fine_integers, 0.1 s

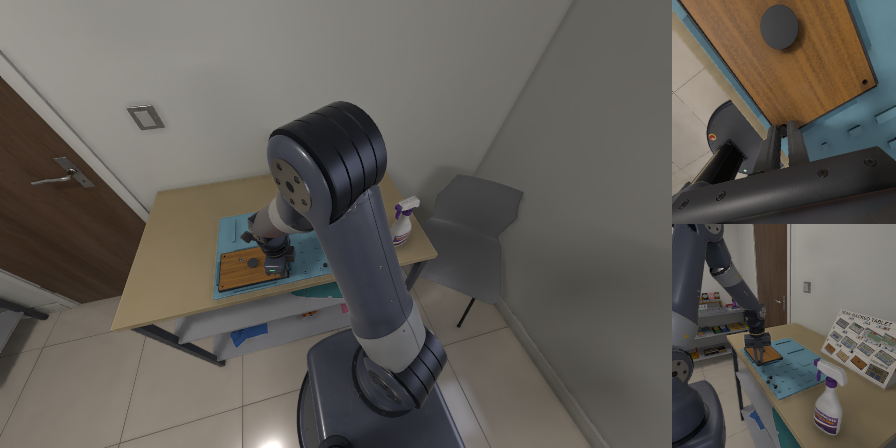R 382 204 38, 0 0 -100, 96 -28 0, 12. Base. Camera 14 135 676, 61 -16 -77, -25 -97 0
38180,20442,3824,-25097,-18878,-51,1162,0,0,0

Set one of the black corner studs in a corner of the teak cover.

38036,20329,3095,-25098,-18873,-62,649,0,-12,-3
